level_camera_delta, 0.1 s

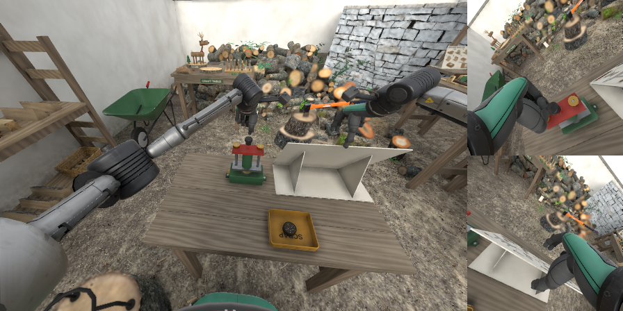R 364 305 440, 0 100 0, 11 0 99, 80, tips 15 0 125, 23 94 125, 6 94 125, -10 40 66, -22 39 60. L 60 336 509, 0 100 0, -10 -1 -99, 0, tips 25 -45 84, 17 -48 125, 6 -44 75, -10 -40 71, -22 -39 64. Base. Head 5 40. Camera 610, 0 67 74, 100 0 0

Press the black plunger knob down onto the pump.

R500500500500500500501t500500500i500499500m500500500r500500500l501501500 L499501501503500500500t498500498i500500500m500500499r500500495l500500496 B500500500 E500500
